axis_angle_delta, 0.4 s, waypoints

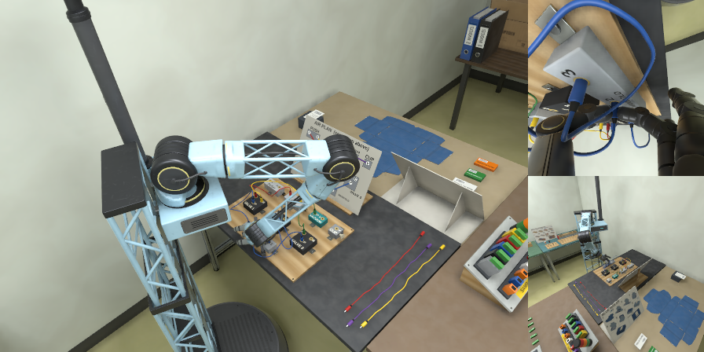R 304 190 55, 12 66 -74, -98 17 0, 6, tips 0 -17 157, 30 95 176, 0 12 159, -30 98 175. Camera 100 -960 1393, 17 74 -66, 94 -32 -11

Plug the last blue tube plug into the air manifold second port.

position: 0.0 0.1 -0.3; rotation: 0.77 0.62 -0.10 0.5; gripper: 1.7; thumb: 0.0 -0.4 0.1; index: 0.0 3.0 -1.9; middle: 0.0 0.8 0.1; ring: 0.0 2.5 -1.7
